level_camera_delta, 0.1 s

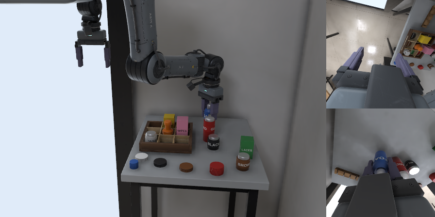R 184 478 1189, 0 100 0, 53 0 -85, 41. L -259 267 1186, 0 100 0, 99 0 -11, 94. Base. Camera 555, 0 35 94, 100 0 0

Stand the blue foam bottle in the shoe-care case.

R500491500500500500495 L500500500 B500500500
